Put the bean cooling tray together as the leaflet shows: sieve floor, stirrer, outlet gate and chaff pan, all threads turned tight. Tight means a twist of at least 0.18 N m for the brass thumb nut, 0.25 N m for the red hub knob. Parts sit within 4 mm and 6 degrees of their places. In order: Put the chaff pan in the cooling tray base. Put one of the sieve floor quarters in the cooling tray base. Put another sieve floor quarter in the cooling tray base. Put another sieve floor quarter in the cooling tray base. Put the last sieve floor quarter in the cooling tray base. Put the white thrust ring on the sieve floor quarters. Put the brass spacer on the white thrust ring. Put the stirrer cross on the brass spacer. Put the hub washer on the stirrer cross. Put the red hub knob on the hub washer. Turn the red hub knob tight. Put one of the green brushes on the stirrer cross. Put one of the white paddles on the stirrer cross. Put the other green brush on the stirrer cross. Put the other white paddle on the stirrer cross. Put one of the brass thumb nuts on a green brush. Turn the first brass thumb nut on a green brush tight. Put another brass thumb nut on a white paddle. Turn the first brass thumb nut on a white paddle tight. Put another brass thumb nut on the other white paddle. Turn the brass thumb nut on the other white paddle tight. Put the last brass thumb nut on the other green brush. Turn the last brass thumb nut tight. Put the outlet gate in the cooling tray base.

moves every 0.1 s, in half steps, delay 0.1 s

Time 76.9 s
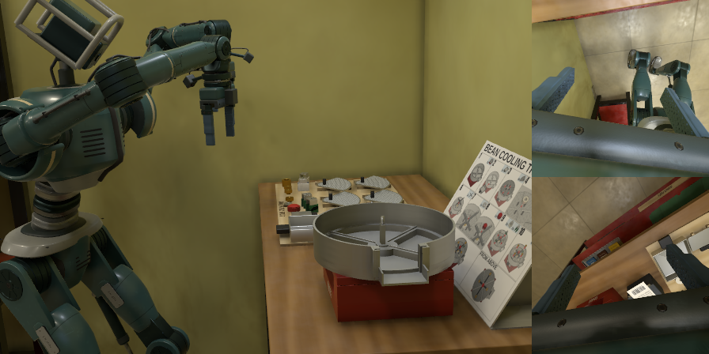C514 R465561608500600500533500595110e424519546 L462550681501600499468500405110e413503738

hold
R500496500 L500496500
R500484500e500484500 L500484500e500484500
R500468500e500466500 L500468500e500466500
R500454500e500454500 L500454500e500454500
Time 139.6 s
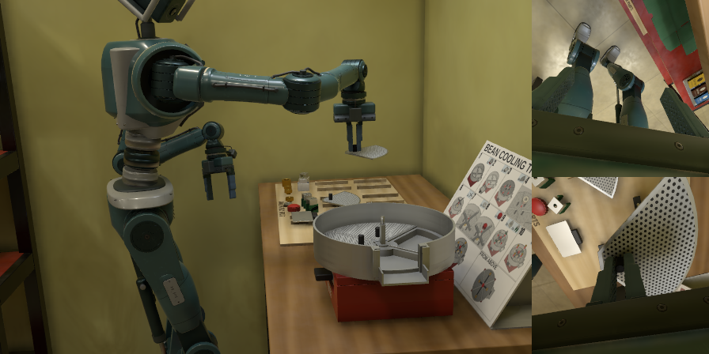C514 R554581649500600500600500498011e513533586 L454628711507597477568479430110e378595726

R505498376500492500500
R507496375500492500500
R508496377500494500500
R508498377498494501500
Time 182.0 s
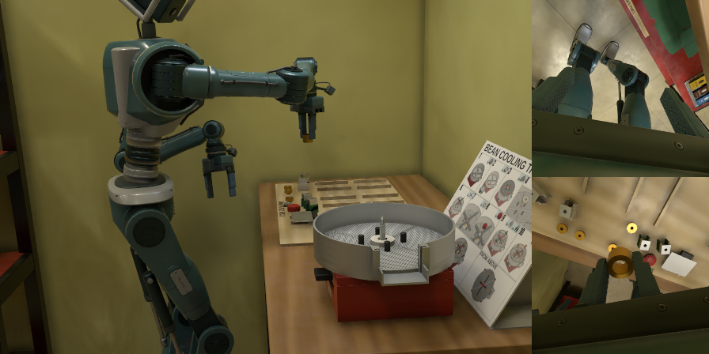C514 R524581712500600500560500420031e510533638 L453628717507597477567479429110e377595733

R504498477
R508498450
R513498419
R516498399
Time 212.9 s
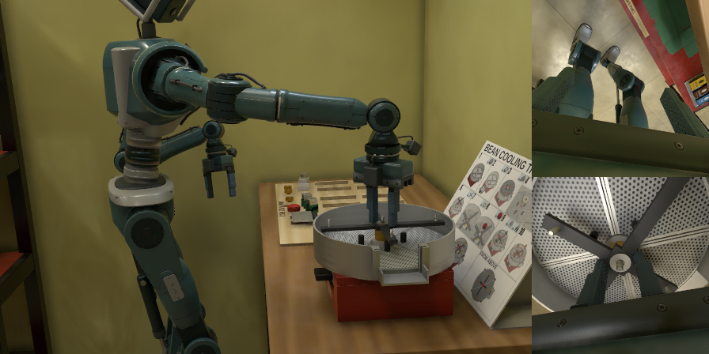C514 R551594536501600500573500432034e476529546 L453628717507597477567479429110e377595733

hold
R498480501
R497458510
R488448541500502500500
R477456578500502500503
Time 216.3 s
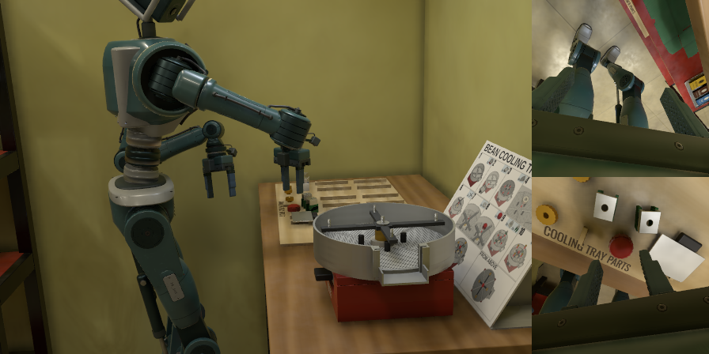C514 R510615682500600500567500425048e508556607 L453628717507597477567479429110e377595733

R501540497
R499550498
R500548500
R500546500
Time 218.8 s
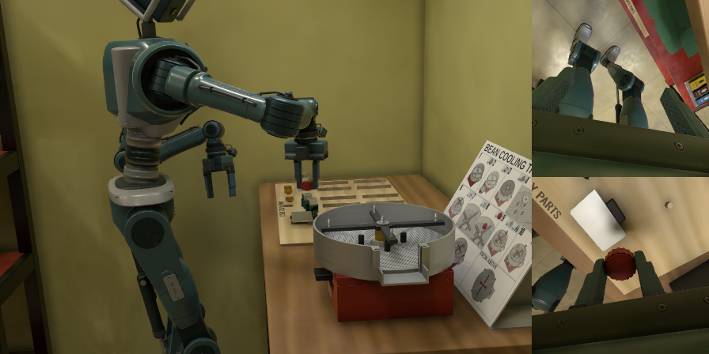C514 R521602643501600501595500470036e499540568 L453628717507597477567479429110e377595733

R533456383498462501500
R531458384498462501500
R533460382498462501500
R533464382500462500500
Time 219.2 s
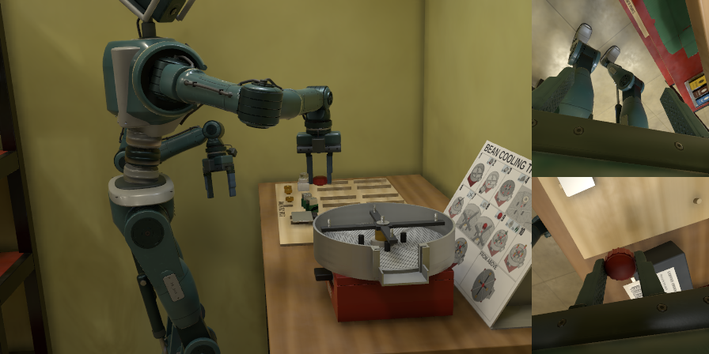C514 R528593619500600500600500497036e487532553 L453628717507597477567479429110e377595733

R533468382500462500500
R534472379500462500500
R534476379498462501500
R534478379498462501500
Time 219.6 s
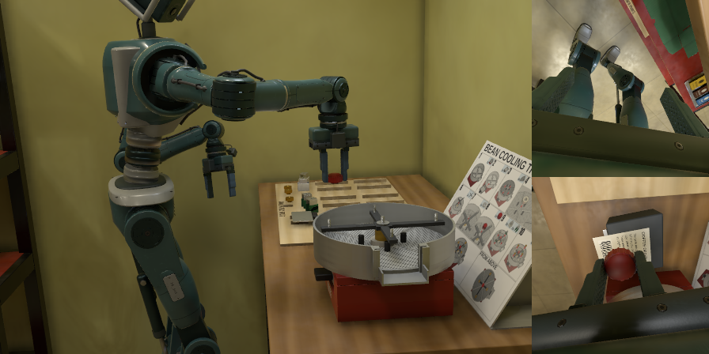C514 R536585590500600500596500527036e475527545 L453628717507597477567479429110e377595733

R534480379498462501500
R533482377500462500500
R533484377500462500500
R534484379498462501500
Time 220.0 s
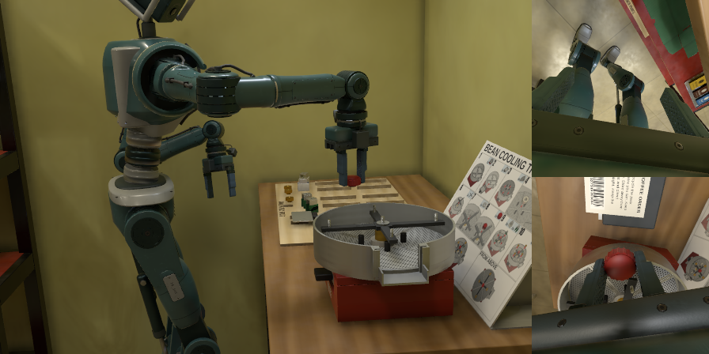C514 R543581564500600501585500552036e471525542 L453628717507597477567479429110e377595733

R533488382497462499500
R532498391499464498500
R528514403500468500500
R519530434498478501500
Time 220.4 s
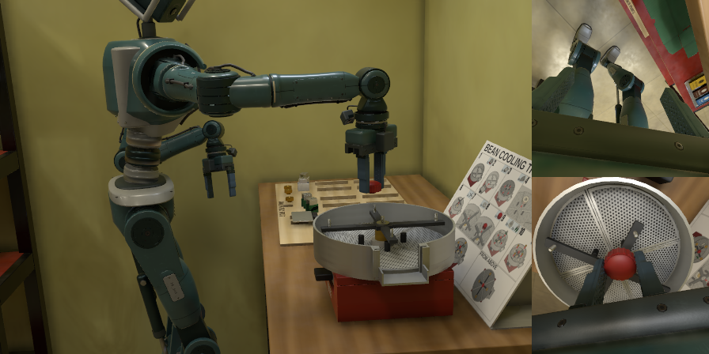C514 R549580543500600501572499570036e474526544 L453627717507597477567479429110e377595733

R510538466497488499500e515502505
R504528488
R503510497
hold
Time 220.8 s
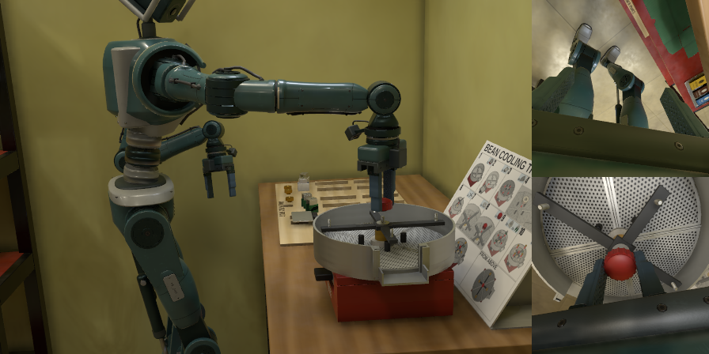C514 R551586536500600500566500575036e476527545 L453628717507597477567479429110e377595733

hold
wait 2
R501502502
R500506500
R500510500
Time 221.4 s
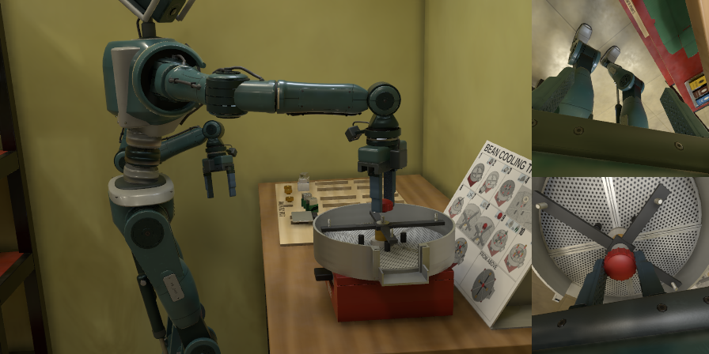C514 R551587536500600500566500575036e476527545 L453628717507597477567479429110e377595733

R498510501
R500510500
R500510500
R500512500
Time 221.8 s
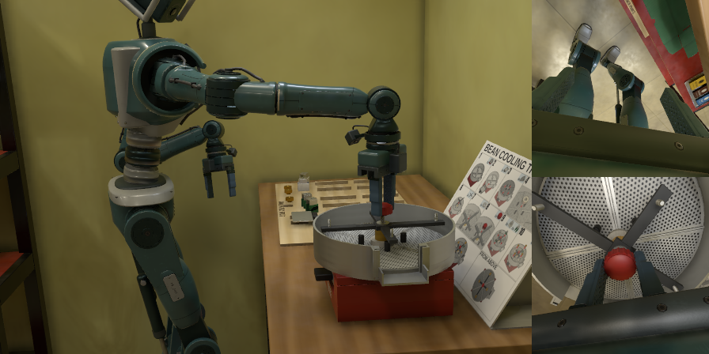C514 R551589536500600500566500575036e476527545 L453628717507597477567479429110e377595733

R500512500
R500512500
R500510500
R502508499
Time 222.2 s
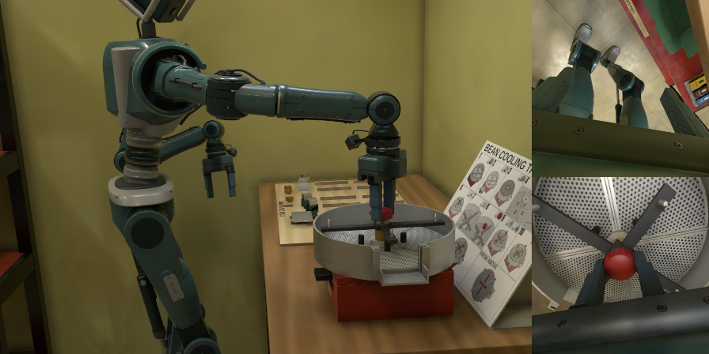C514 R551591536500600500566499575036e476528545 L453627717507597477567479429110e377595733

R500500500
hold
hold
hold
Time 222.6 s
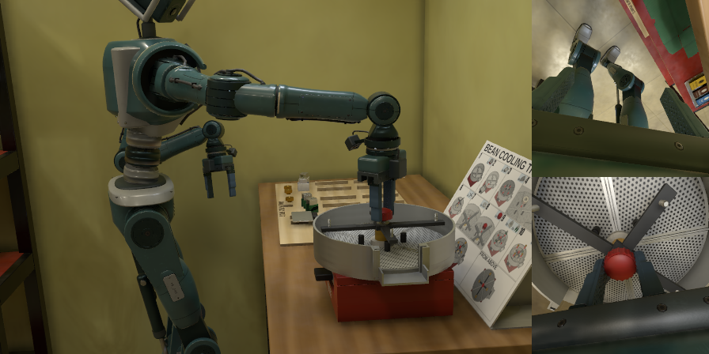C514 R551591536500600500566500575036e476528545 L453628717507597477567479429110e377595733

hold
hold
R502500499500546500500
R502500499500592500500
R500500500498612501500
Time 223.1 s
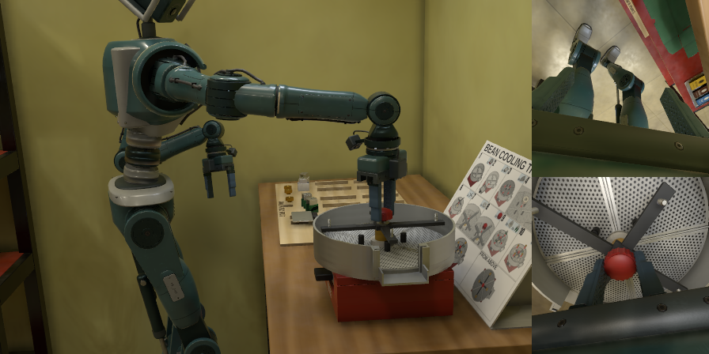C514 R551591536500600500580500559036e476528545 L453628717507597477567479429110e377595733

R500500500498614501500
R500500500500614500500
R500500500498614501500
R500500500498614501500
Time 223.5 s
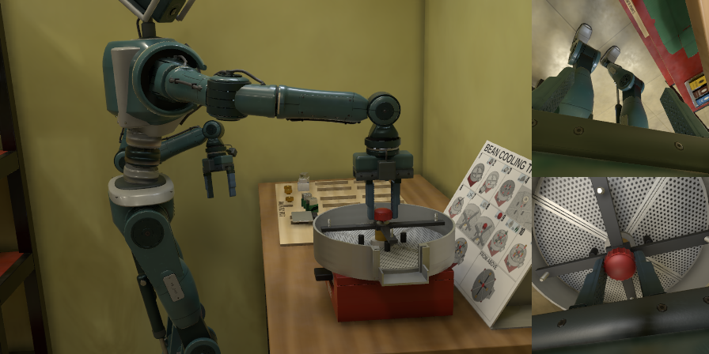C514 R551591536500600500596500471036e476528545 L453628717507597477567479429110e377595733

R500500500500614500500
R500500500498614501500
R500500500498614501500
R500500500497614499500
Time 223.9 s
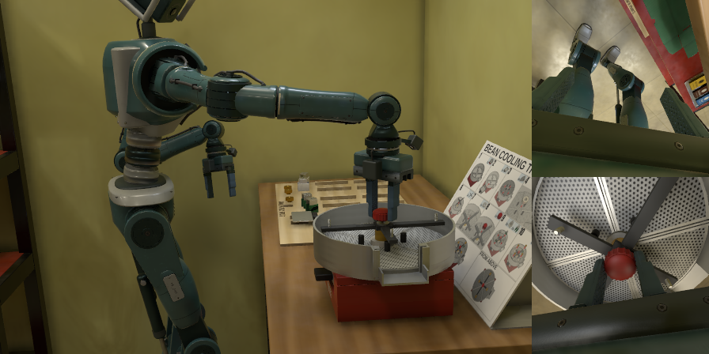C514 R551591536499600500553501415036e477529546 L453628717507597477567479429110e377595733

R500500500497614499500
R500500500497612499500
R501500502497614499500e499494498
R501500502496614500500
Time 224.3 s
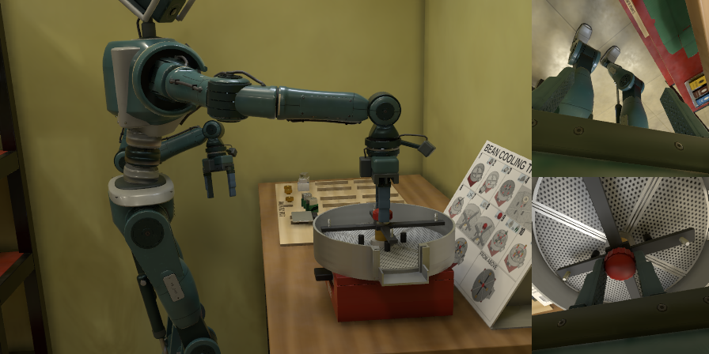C514 R551591536500600501474501403036e476528545 L453628717507597477567479429110e377595733

R501500502496614500500
R501500502498614501500
R501500502498614501500
R501500502498614501500
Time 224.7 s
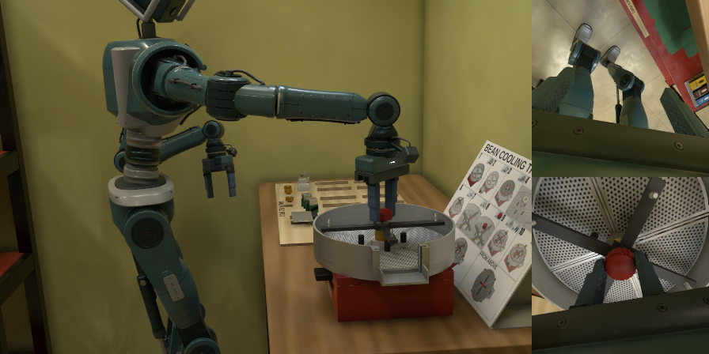C514 R551591536500600500407500463036e476528545 L453627717507597477567479429110e377595733

R501500502498614501500
R501500502500614500500
R501500502500614500500
R501500502499614498500
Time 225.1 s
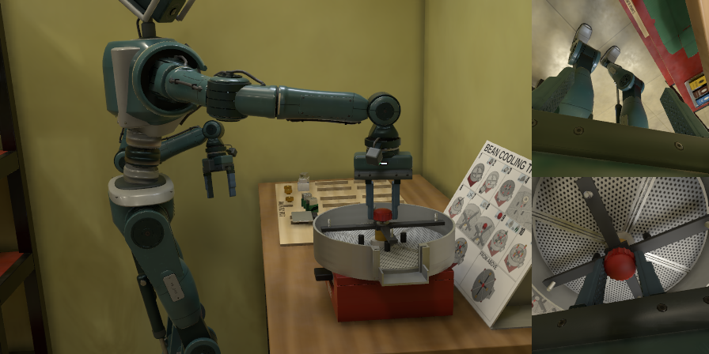C514 R551591536500600500410500544036e476529546 L453627717507597477567479429110e377595733

R503500501499606498500
R503500501498568501500
hold
R503500501499504498500
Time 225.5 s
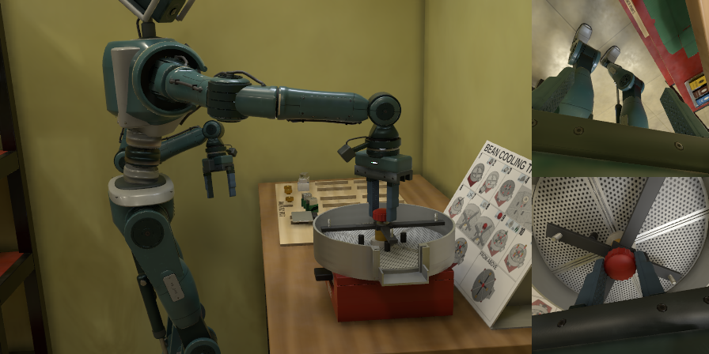C514 R551591536499600500443499582036e477529546 L453627717507597477567479429110e377595733

R501500502499500498500
hold
hold
R503500501500500500510
R503500501500500500509
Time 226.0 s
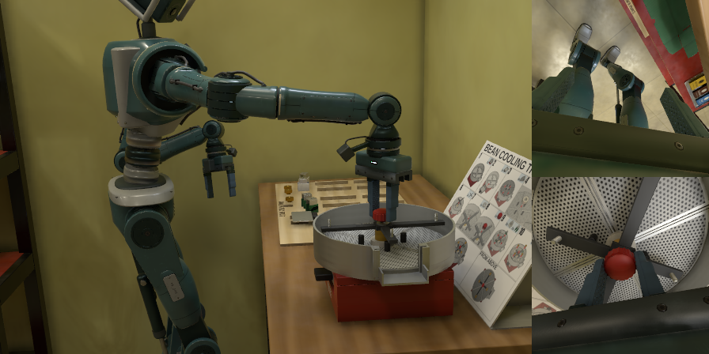C514 R551591537499600500443499582040e477529546 L453627717507597477567479429110e377595733

hold
R499500498499500498500
R497500499499492498500
R497500499500452500500
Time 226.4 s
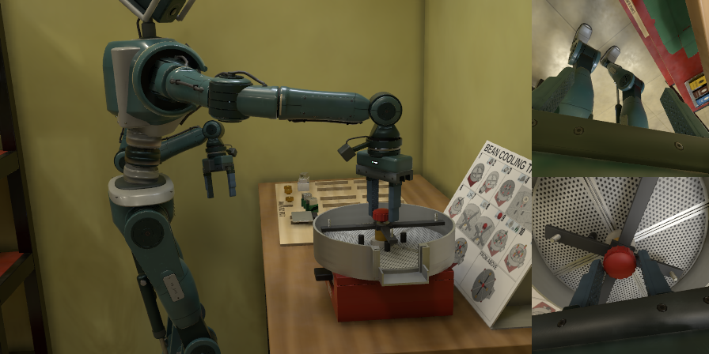C514 R551591537500600500442500581045e476529546 L453628717507597477567479429110e377595733

R500500500501410502500e500492500
R500500500503388501500
R500500500502384499500
R499500498500382500500
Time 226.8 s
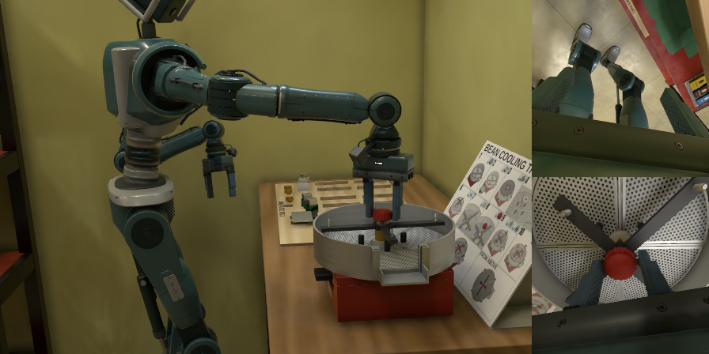C514 R551591537500600501402500521045e477528546 L453628717507597477567479429110e377595733

R500500500500384500500
R500500500500384500500
R500500500500382500500
R500500500500382500500
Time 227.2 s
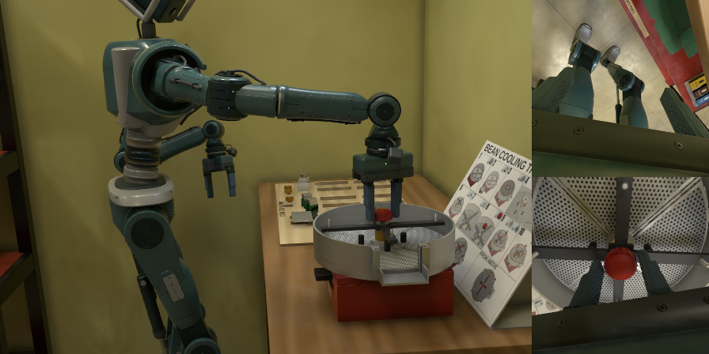C514 R551591536500600500414500450045e476528545 L453628717507597477567479429110e377595733

R500500500501382502500
R500500500501384502500
R500500500502384499500
R500500500502382499500
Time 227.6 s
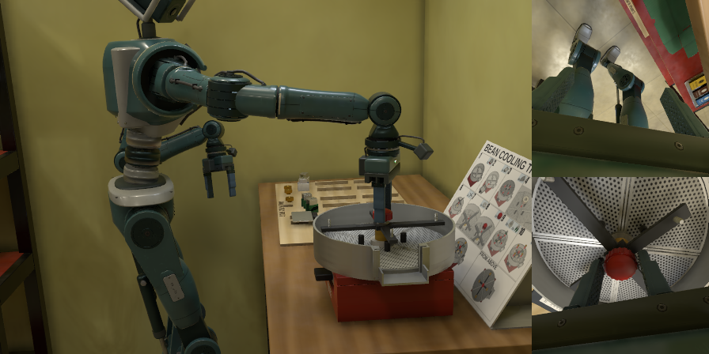C514 R551591537500600500491500400045e476528546 L453628717507597477567479429110e377595733

R500500500500382500500
R500500500501382502500
R500500500501384502500
R500500500500384500500
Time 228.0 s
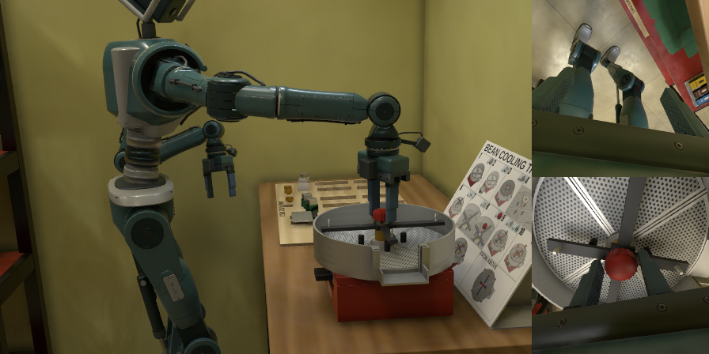C514 R551591537499600500561501421045e477529546 L453628717507597477567479429110e377595733

R500500500502382499500e499492498
R500500500502382499500
R502500499500392500481
R500502500500430500500
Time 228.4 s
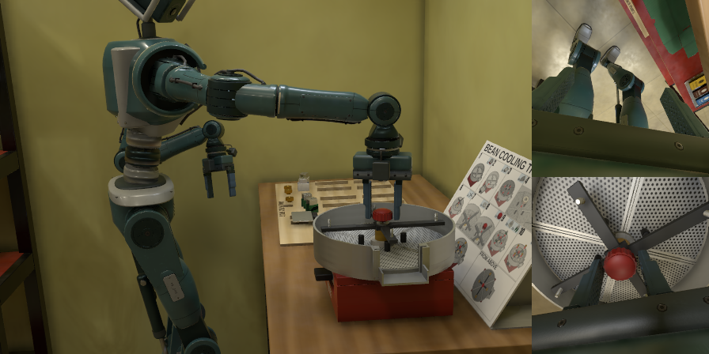C514 R551591537500600500600500493044e476528545 L453627717507597477567479429110e377595733

R500500500500474500500
hold
R500500500500508500500
R500500500500546500500
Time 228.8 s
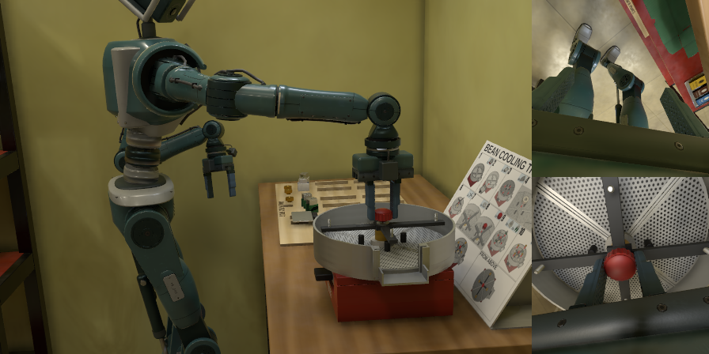C514 R551591537500600500599500514036e476528545 L453628717507597477567479429110e377595733

R500500500500590500500
R500500500500614500500
R500500500500616500500
R500500500498616501500
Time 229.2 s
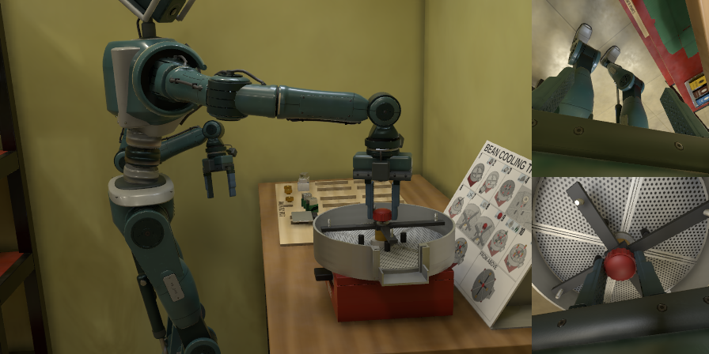C514 R551592537500600501588500452036e476528546 L453628717507597477567479429110e377595733

R500500500498618501500
R500500500498618501500
R500500500497618499500
R500500500497618499500
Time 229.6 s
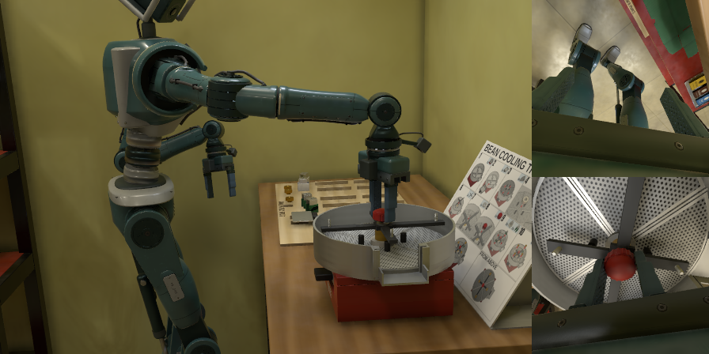C514 R551592536500600501522501402036e477529546 L453628717507597477567479429110e377595733

R500500500498618501500
R500500500498618501500
R500500500498616501500
R500500500498616501500e502494499
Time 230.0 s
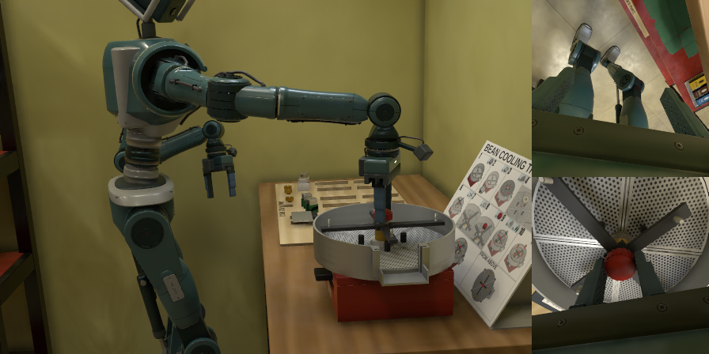C514 R551592536500600501441501419036e476529545 L453628717507597477567479429110e377595733

R501500502498618501500
R501500502498618501500
R501500502499618503500
R501500502499616503500
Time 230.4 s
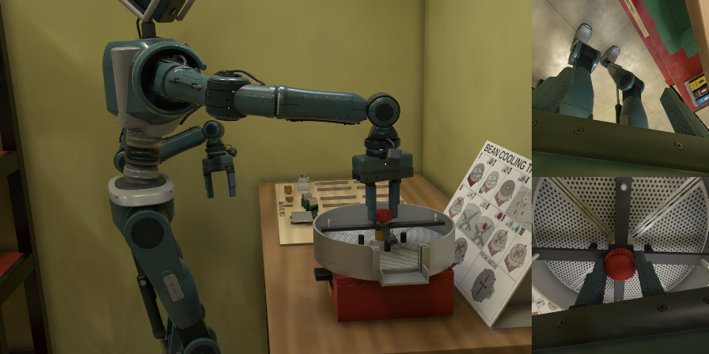C514 R551592536501600501400501502036e476528545 L453627717507597477567479429110e377595733

R501500502499616503500
R501500502500616500500
R501500502500610500500
R501500502500572500500
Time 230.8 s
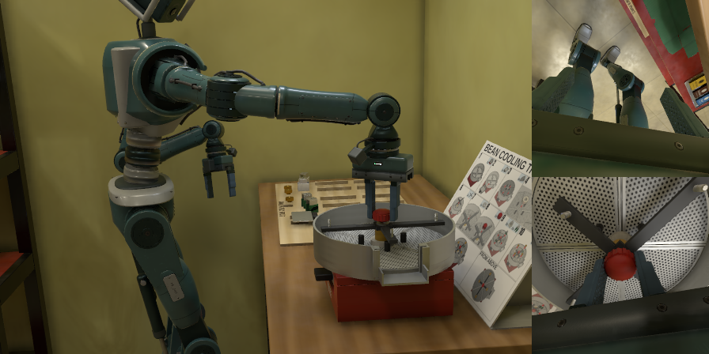C514 R551592536500600500434500575036e476528545 L453627717507597477567479429110e377595733

R501500502500528500500
hold
hold
R501500502500500500510
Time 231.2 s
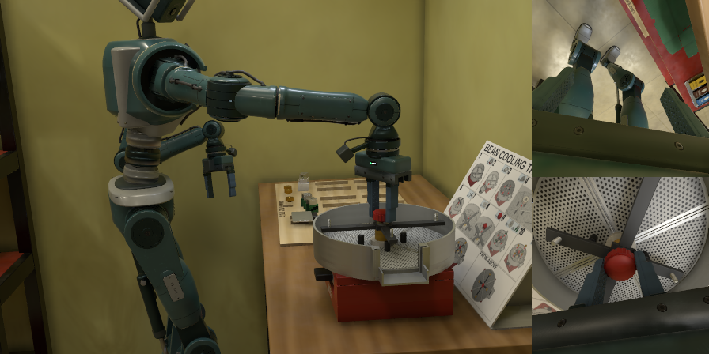C514 R551592536500600500443500582036e476528545 L453627717507597477567479429110e377595733

R501500502500500500509
hold
hold
R499500498500492500500
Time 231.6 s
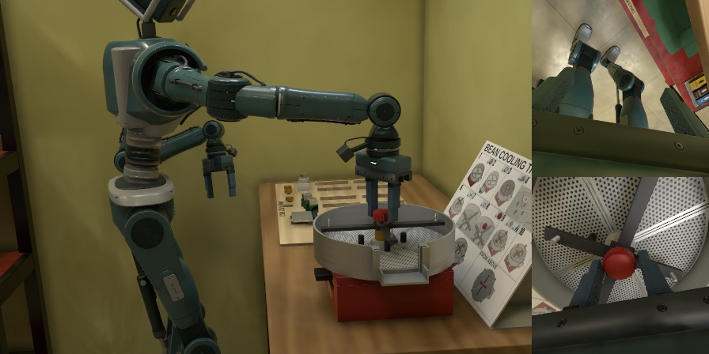C514 R551592537500600500443500583045e476529546 L453628717507597477567479429110e377595733

R499500498500452500500
R500500500500410500500
R500500500501388502500
R500500500501382502500
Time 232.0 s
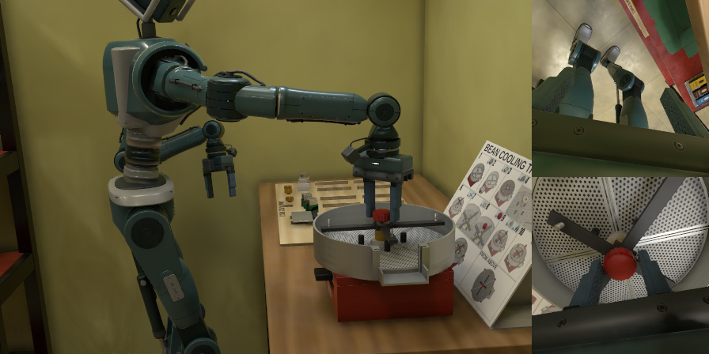C514 R551592537500600500414500551045e476529546 L453628717507597477567479429110e377595733

R502500499500382500500
R500500500502382499500e499494498
R500500500502382499500
R500498500500382500500
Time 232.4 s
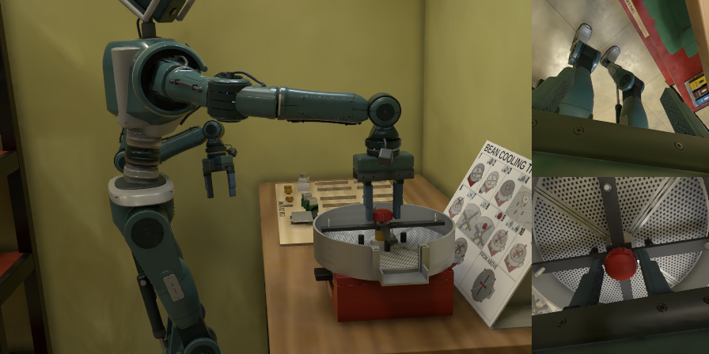C514 R551592537500600500405500469045e477528546 L453628717507597477567479429110e377595733

R500500500500384500500
R500500500500382500500
R500500500500382500500
R500500500501382502500
